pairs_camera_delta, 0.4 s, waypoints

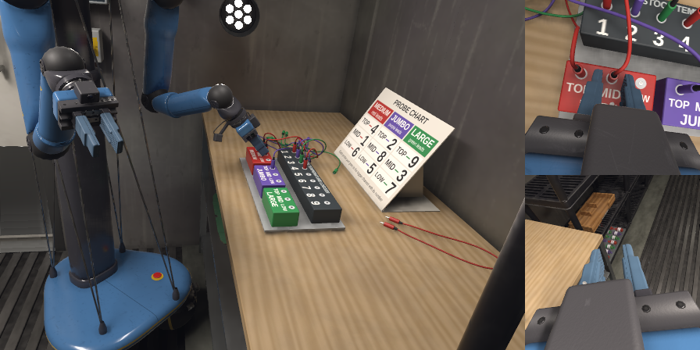R -258 -50 658, 54 70 -46, -78 21 -60, 27. L 0 -86 1306, 57 67 48, 20 46 -87, 26. Base. Camera 581, 10 -89 -44

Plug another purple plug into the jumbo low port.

R: position x=+0 y=+0 z=+0 | L: position x=-13 y=-20 z=-14 | base forward=+0 left=+0 turn_left=+0.0
